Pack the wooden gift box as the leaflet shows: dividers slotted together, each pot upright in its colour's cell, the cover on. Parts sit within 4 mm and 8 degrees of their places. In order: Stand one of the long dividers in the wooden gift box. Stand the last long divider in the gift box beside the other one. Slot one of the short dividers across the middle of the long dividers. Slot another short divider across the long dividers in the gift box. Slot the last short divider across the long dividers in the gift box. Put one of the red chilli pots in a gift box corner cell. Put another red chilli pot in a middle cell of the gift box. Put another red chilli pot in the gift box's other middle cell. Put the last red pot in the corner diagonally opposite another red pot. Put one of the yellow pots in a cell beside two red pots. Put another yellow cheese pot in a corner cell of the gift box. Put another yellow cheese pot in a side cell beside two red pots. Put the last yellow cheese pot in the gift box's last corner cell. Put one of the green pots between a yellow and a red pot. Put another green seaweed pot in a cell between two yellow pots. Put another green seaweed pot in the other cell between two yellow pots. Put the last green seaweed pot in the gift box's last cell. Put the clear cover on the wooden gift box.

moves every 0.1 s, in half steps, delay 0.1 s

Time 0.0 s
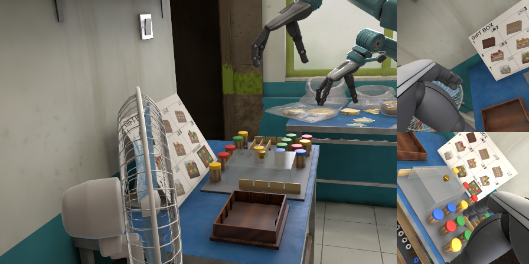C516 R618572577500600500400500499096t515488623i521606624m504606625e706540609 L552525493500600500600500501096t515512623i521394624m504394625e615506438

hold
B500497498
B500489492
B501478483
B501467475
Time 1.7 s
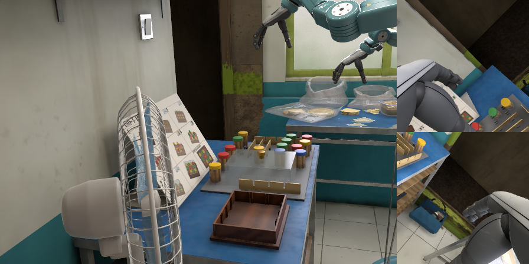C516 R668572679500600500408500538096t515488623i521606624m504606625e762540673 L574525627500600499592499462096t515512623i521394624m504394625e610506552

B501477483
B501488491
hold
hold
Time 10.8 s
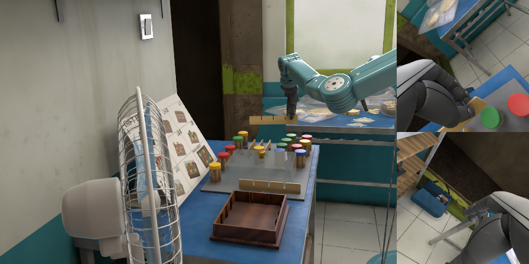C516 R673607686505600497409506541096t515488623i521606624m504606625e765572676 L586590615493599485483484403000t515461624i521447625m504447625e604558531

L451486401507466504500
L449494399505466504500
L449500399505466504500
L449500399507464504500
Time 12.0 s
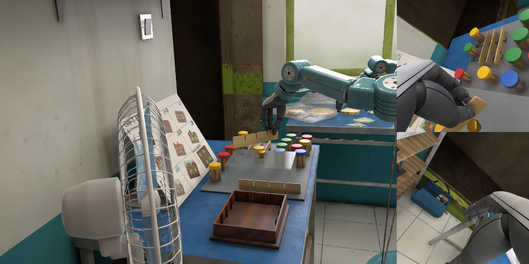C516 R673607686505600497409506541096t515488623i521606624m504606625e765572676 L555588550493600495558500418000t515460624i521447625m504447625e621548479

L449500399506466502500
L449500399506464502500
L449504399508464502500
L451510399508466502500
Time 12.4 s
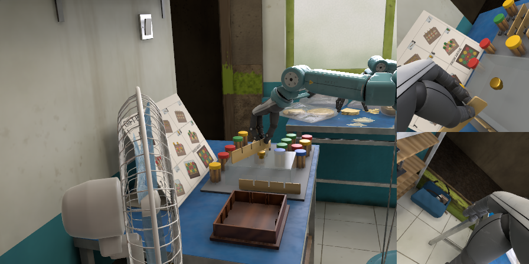C516 R673607686505600497409506541096t515488623i521606624m504606625e765572676 L545588529492600498577505436000t515460624i521447625m504447625e626542472

L451518399506466500500
L452530404506466500500
L457548416506470500500
L467564431504476501500
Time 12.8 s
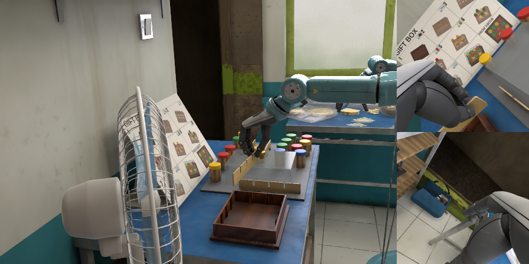C516 R673607686505600497409506541096t515488623i521606624m504606625e764572676 L535593508492600502590508457000t515460624i521447625m504447625e627543471

L480564456502484501500
L491556481500492500500
L497534495
hold
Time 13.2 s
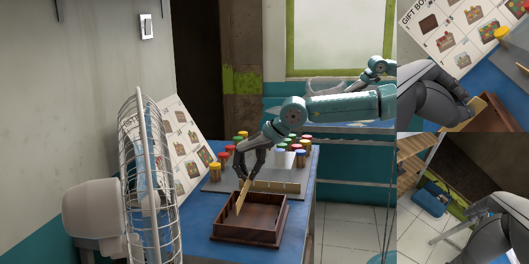C516 R673607686505600497409506541096t515488623i521606624m504606625e765572676 L531604500492600503594509466000t515460624i521447625m504447625e626548474

hold
hold
L499512504493504502500
L501524504487506502500
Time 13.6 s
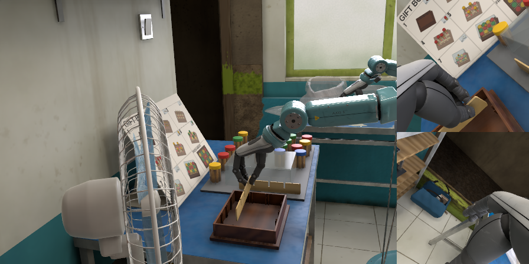C516 R673607686505600497409506541096t515488623i521606624m504606625e764572676 L531606500491600501593508465000t515460624i521447625m504447625e626549474

L501524504
L501516502
L500512500
L502510501t500489496
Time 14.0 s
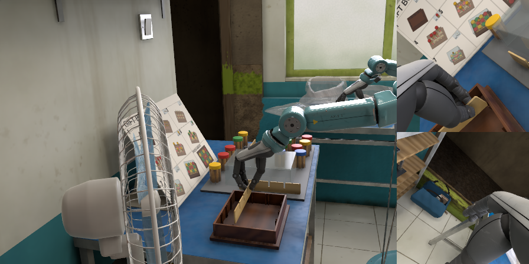C516 R673607686505600497409506541096t515488623i521606624m504606625e764572676 L531610500491600497593507463000t515460624i521447625m504447625e626551475

L499508502
L500508500
L500508500502500499500
L501510498
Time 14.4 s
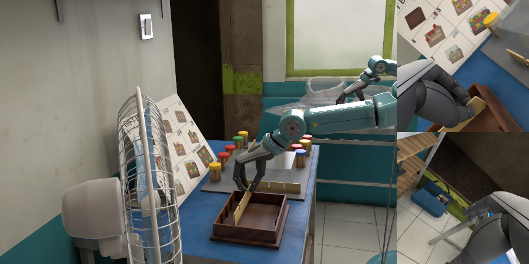C516 R673607686505600497409506541096t515488623i521606624m504606625e764572676 L531612500491600498593507463000t515460624i521447625m504447625e626552476

hold
hold
hold
L500514500
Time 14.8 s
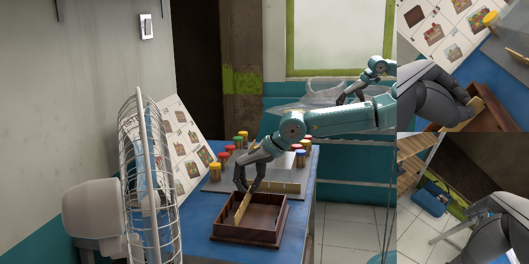C516 R673607686505600497409506541096t515488623i521606624m504606625e764572676 L531613500492600499593507464000t515460624i521447625m504447625e626552476

L500526500
L500530500
L500522500
L500514500
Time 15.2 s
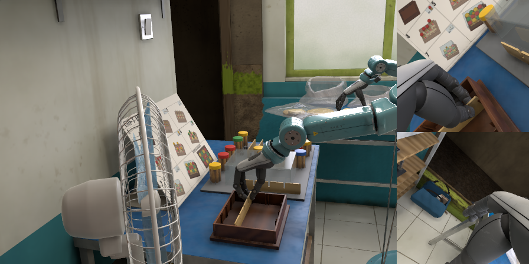C516 R673607686505600497409506541096t515488623i521606624m504606625e764572676 L531618500492600499593507464000t515460624i521447625m504447625e625555478

hold
hold
L500502500t500492498i500506498m501504498
Lt500497499i500502499m500501499
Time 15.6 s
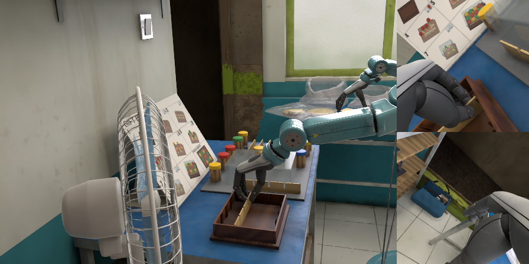C516 R673607686505600497409506541096t515488623i521606624m504606625e764572676 L531618500491600499593507464000t515461624i521447625m504447625e625555478

Lt500501500i500499500m500499500
Lt500501500i500498500m500498500
Lt500502500i500498500m500498500
L500498500t500502500i500498500m500497500
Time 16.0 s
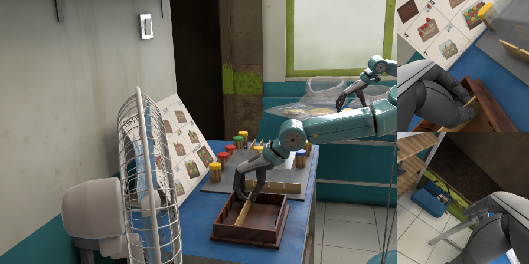C516 R673607686505600497409506541096t515488623i521606624m504606625e764572676 L531618500492600499593507464002t514462624i521445625m504446625e625555478

L500480500t500505500i500494500m500494500
L499464502502496501500m500494500
L500462508505484497500t501503500
L500470513510474495500e501482490
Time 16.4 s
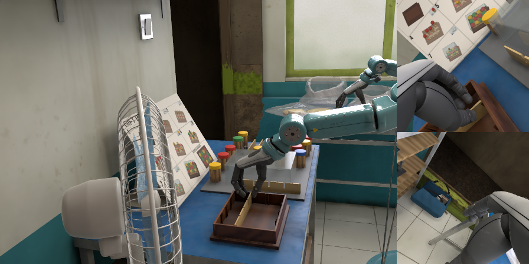C516 R673607686505600497409506541096t515488623i521606624m504606625e764572676 L531613501492600500595507468012t514467624i521440625m504439625e626552476

L501478517512468493500
L500486519514466494500
L500494519513466491500
L500498519513466491500
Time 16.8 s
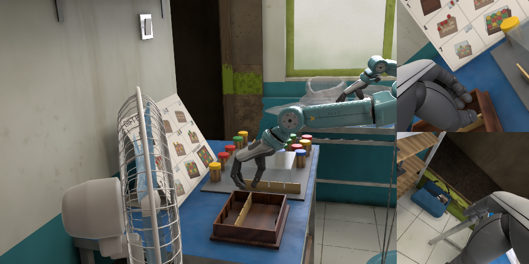C516 R673607686505600497409506541096t515488623i521606624m504606625e764572676 L532610505497600508600504492013t515467624i521439625m504439625e625552476

L500498519513466491500
L500500519512466489500
L500500519512466489500
L500502521512466489500
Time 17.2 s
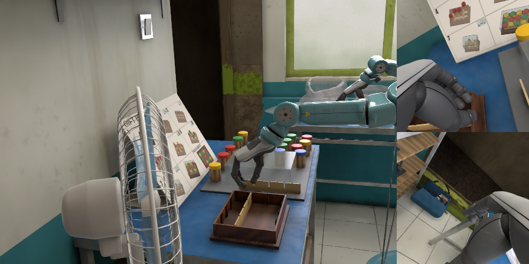C516 R673607686505600497409506541096t515488623i521606624m504606625e764572676 L532610509500599516599497515013t515467624i521439625m504439625e624554479

L500500519510466486500
L500500519509466486500
L500500519509466486500
L500502519509466484500
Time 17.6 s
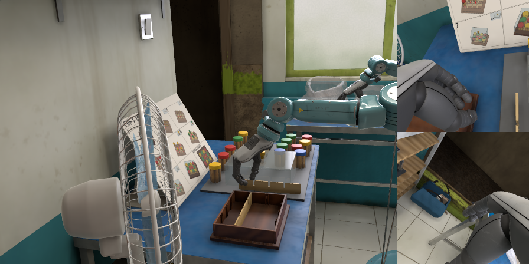C516 R673607686505600497409506541096t515488623i521606624m504606625e764572676 L532609514505597525590485541013t515467624i521439625m504439625e620557485

L500502519509468484500
L500502519509468484500
L501500517507468483500
L500500519507468483500
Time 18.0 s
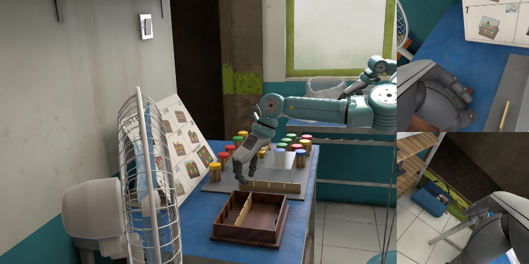C516 R673607686505600498409506541096t515488623i521606624m504606625e764572676 L532610518510594533575471560013t515467624i521439625m504439625e616558492

L500500519508468481500
L500502519508468481500
L500502519506468481500
L500504519506470479500
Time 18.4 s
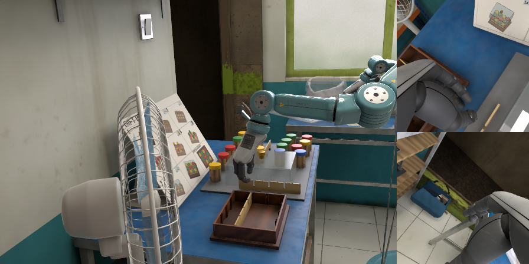C516 R673607686505600498409506541096t515488623i521606624m504606625e764572676 L533610522513591541557460572013t515467624i521439625m504439625e612558498

L500504519506472479500
L501508517506472481500
L500512513503478484500
L499514510502486488500
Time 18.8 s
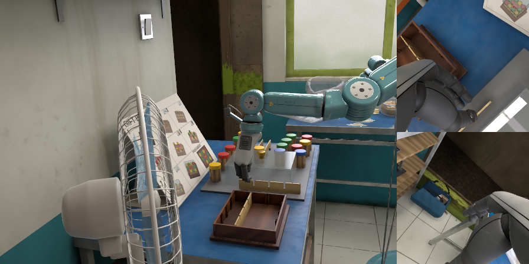C516 R673607686505600498409506541096t515488623i521606624m504606625e764572676 L533611526517586548535449579013t515467624i521439625m504439625e607556507

L500510506500492494500
hold
hold
hold
L501510502
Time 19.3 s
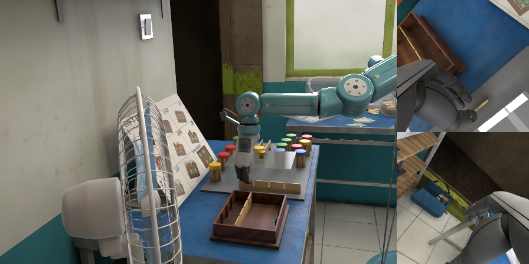C516 R673607686505600497409506541096t515488623i521606624m504606625e764572676 L533613527518585549528448581013t515467624i521439625m504439625e604554512

L503520505
L503524505
L502522501
L500518500
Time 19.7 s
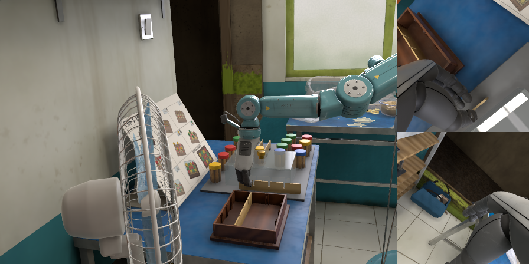C516 R673607686505600497409506541096t515488623i521606624m504606625e764572676 L533616528518585549529448580013t515467624i521439625m504439625e605555513

L500516500t500498500i500502500m500503500
L500512500t500496500i500504500m500505500
L501510498i500504500
L499508498t500497500i500505500m500505500
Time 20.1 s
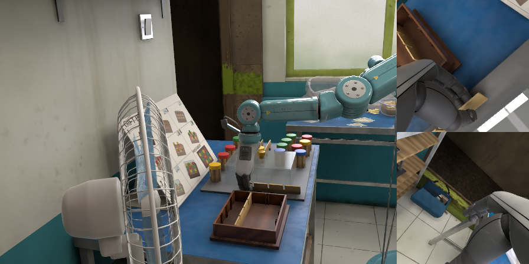C516 R673607686505600497409506541096t515488623i521606624m504606625e764572676 L533619528518585549529448580010t515466624i521441625m504441625e605556514

L499506498t500497500i500505500m500505500
L499504498t500497500i500505500m500505500
Li500505500m500504500
Li500502499m501501499
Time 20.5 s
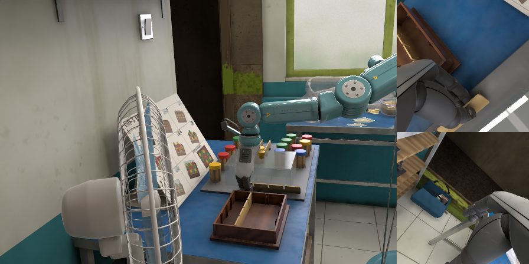C516 R673607686505600497409506541096t515488623i521606624m504606625e764572676 L533621527518585549529448580001t515462624i521446626m504447626e604556515

Lt501493497i500504497m501502498
Lt501488495i499506496m501503497
L500496500t501488495
L500480500t501489496i499507497
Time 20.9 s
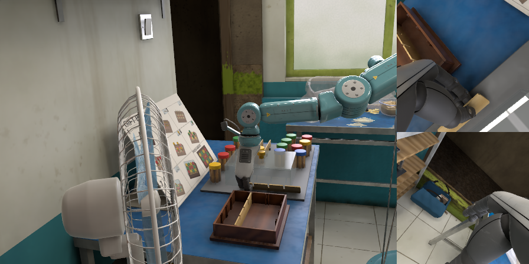C516 R673607686505600497409506541096t515488623i521606624m504606625e764572676 L533621527518585549529448580000t515461623i521447625m505447625e604556515

L500462500t501490497m500504499
L501450498
L501442498501502502500i500507498
L502430492500510508500e507488456
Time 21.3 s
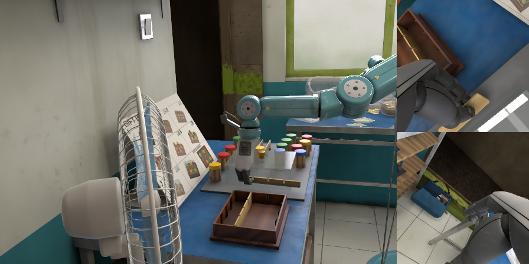C516 R673607686505600497409506541096t515488623i521606624m504606625e764572676 L533612527517586549529448581000t515461624i521447624m504447625e605555511

L505424485498520514500e513490443
L506438479497526518500
L507462477496530520500
L507478477494532519500
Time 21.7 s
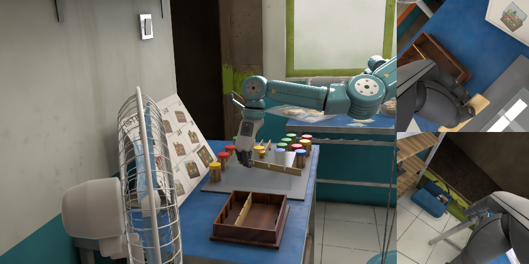C516 R673607686505600497409506541096t515488623i521606624m504606625e764572676 L534600524515588545543453577000t515461624i521448625m504447625e608554501

L508488475494532519500
L507494477494532519500
L507498477494532519500
L508500475494532519500
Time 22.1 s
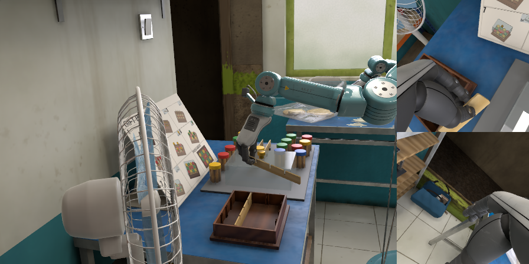C516 R673607686505600497409506541096t515488623i521606624m504606625e765572676 L535596518511592537569466564000t515461624i521448625m504447625e616554488

L508500475493532517500
L508498475493532517500
L505500476493532517500
L505500476493534517500
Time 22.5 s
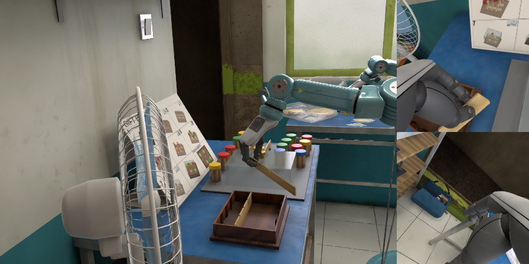C516 R673607686505600497409506541096t515488623i521606624m504606625e765572676 L537596513506595529586480547000t515461624i521448625m504447625e623552479

L508500475491534514500
L508498475491534514500
L508500475490534514500
L508500475490534514500e520464469
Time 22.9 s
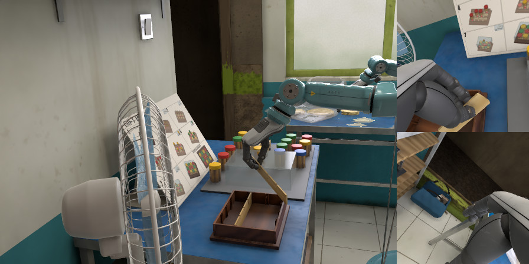C516 R673607686505600497409506541096t515488623i521606624m504606625e765572676 L538596507502598522596492525000t515461624i521448625m504447625e628547472

L508500475490534512500
L507500477490534512500
L507502477488534511500
L508506475488534511500
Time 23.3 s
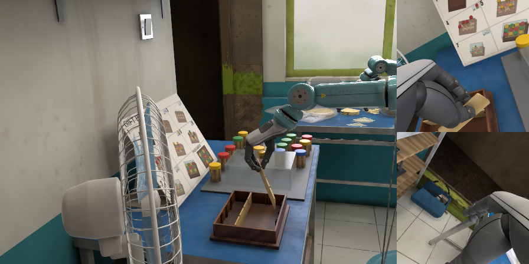C516 R673607686505600497409506541096t515488623i521606624m504606625e764572676 L540597502498599514600502500000t515461624i521448625m504447625e632539467

L506510475489534509500
L506520475489532507500t502489496m500504497
L507530477488530507500
L505540483490524505500
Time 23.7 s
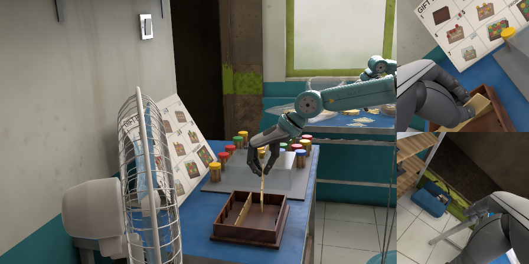C516 R673607686505600497409506541096t515488623i521606624m504606625e764572676 L541600496494600506597508476000t516461624i521448625m504447625e634536465

L502542492495514503500
L501528498498506501500
L501510498
hold
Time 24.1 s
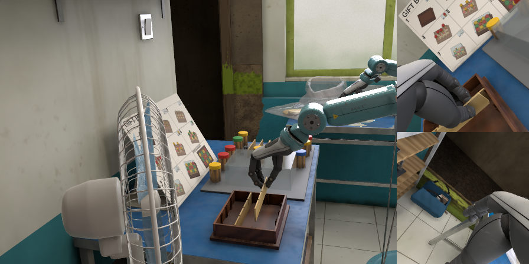C516 R673607686505600497409506541096t515488623i521606624m504606625e764572676 L541606495492600503594509467000t516461624i521447625m504447625e634540466

hold
hold
L499510502498502501500
L499520504496506501500
L499522502
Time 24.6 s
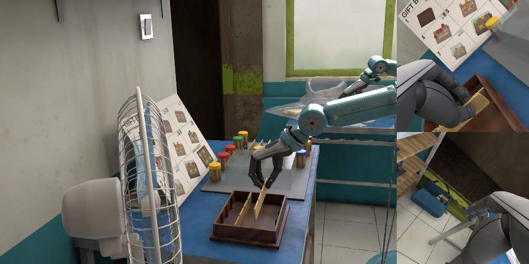C516 R673607686505600497409506541096t515488623i521606624m504606625e764572676 L541608495491600502593509465000t516461624i521447625m504447625e634542466

L500518500
L499512502
L499508502
L500508500
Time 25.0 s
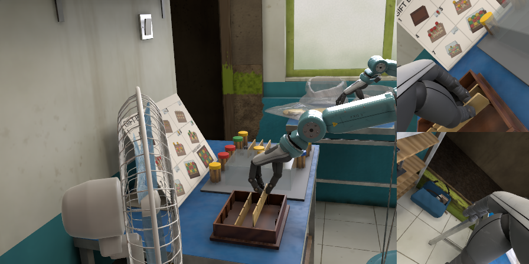C516 R673607686505600497409506541096t515488623i521606624m504606625e764572676 L541611495492600501593508464000t516461624i521447625m504447625e634544467

L500510500502500501500
L500510500
L501508498502500499500m500503499
hold
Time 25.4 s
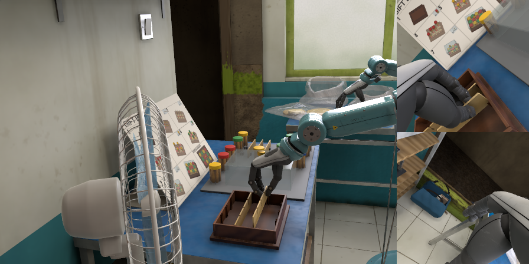C516 R673607686505600497409506541096t515488623i521606624m504606625e764572676 L541613495492600502593509464000t516461624i521447625m504447624e634546468

L500502500
hold
hold
hold
L500512500
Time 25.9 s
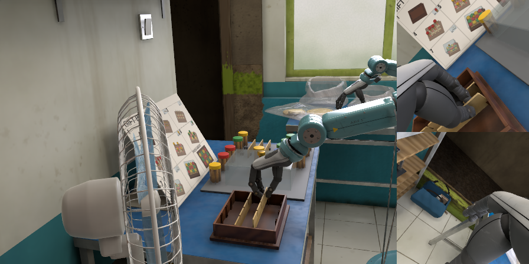C516 R673607686505600497409506541096t515488623i521606624m504606625e764572676 L541614495492600503593508464000t516461624i521447625m504447625e634546468

L500524500
L500528500
L500524500
L500514500
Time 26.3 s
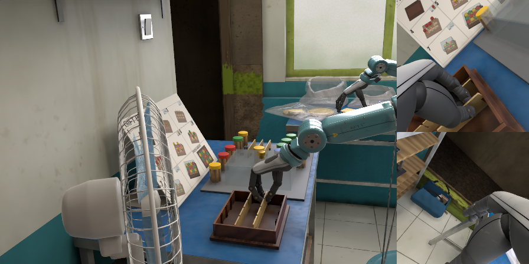C516 R673607686505600497409506541096t515488623i521606624m504606625e764572676 L541618495492600503593508464000t516461624i521447625m504447625e633550470

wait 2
L500502500t501492497i499505498m500502499
Lt500497499i500502499m500501499
Lt500501500i500499500m500499500
Lt500501500i500499500m500499500
Lt500502500i500498500m500498500
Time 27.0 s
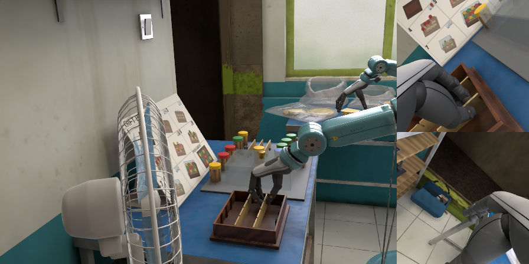C516 R673607686505600497409506541096t515488623i521606624m504606625e764572676 L541619495492600503593508464001t516462624i521446625m504446625e633550470

L500496500t500499500i500500499m500499500
L500478500t500503500i500497500m500497500
L499454504t500503500i500496500m500496500
L500428519
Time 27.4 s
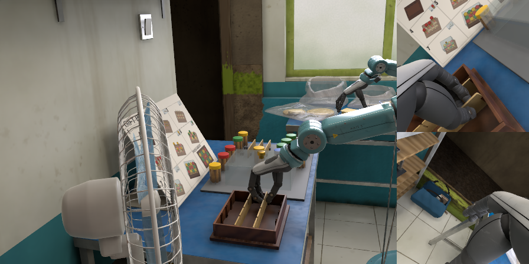C516 R673607686505600497409506541096t515488623i521606624m504606625e764572676 L541614495492600503593508464006t515464624i521443625m504443625e633547468

L502412536i500496500m500496500
L503418564
L503432587499500498500t500501500
L504454604499498496500t500501501
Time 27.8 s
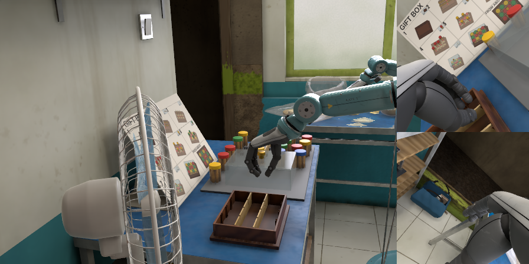C516 R673607686505600498409506541096t515488623i521606624m504606625e764572676 L542598507493600502593508464011t515466624i521440625m504440625e632540467

L503472612
L504486616501500498500
L503492618
L503496618499500498500
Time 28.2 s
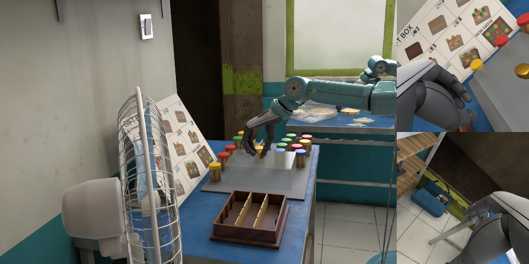C516 R673607686505600498409506541096t515488623i521606624m504606625e764572676 L542594528494600502593506465012t515467625i521440625m504439625e627549474

L503498618
L503500618501500498500
L504500616501500498500
L504500616499500498500
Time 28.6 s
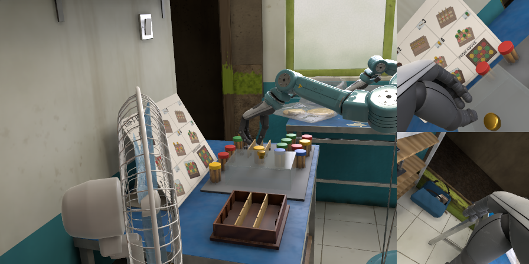C516 R673607686505600498409506541096t515488623i521606624m504606625e764572676 L543594556496600501594504465012t515467625i521440625m504439625e616561495

L506500617
L506504617499498498500
L504508616
L503516614e481500595
